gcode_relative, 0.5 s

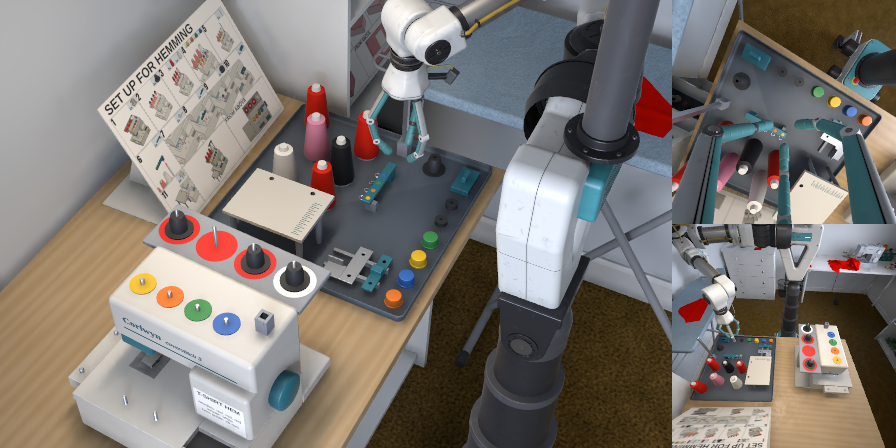R 381 -379 929, -1 0 -100, 2 100 0, 38, tips 0 -25 199, 22 13 199, -22 13 200. Base. Camera -170 965 2243, 32 -61 -72, -89 -46 0

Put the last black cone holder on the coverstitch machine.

G91 G1 X-12.8 Y-97.7 Z-57.2 A-0.1 B0.0 C0.5 S37.5
